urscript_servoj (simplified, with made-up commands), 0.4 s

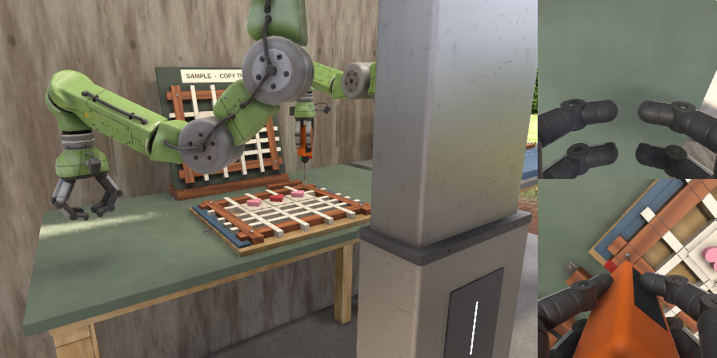R joints 4 11 63 31 132 132 -8, 590 -230 1027, 1 0 -100, -72 69 -1, 19, tips 19 -18 145, 18 17 145, -18 18 145, -18 -18 145. L joints 45 -4 40 79 117 151 -5, 370 485 966, 0 0 -100, -21 98 0, 14, tips 19 15 131, 18 -15 131, -18 -15 131, -18 15 130. Torso joints 824. Base. Camera -432 502 1210, 85 -48 -24, -50 -87 -3
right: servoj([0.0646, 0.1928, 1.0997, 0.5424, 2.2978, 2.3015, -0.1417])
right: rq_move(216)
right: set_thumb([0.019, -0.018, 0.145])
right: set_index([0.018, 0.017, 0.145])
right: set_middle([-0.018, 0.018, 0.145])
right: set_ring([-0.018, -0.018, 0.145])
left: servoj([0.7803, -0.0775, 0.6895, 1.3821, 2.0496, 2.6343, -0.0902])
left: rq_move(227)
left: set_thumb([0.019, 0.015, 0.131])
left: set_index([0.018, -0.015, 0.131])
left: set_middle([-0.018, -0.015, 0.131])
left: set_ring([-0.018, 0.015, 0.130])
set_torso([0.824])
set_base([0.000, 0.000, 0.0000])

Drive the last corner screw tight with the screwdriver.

right: servoj([0.0653, 0.1890, 1.0790, 0.5513, 2.3111, 2.2830, -0.1200])
right: rq_move(247)
right: set_thumb([0.018, 0.005, 0.134])
right: set_index([0.019, -0.015, 0.128])
right: set_middle([-0.017, -0.014, 0.128])
right: set_ring([-0.017, 0.016, 0.126])
left: servoj([0.7779, -0.0749, 0.6895, 1.3793, 2.0478, 2.6352, -0.0890])
left: rq_move(226)
left: set_middle([-0.018, -0.015, 0.130])
set_base([0.000, 0.000, 0.0001])
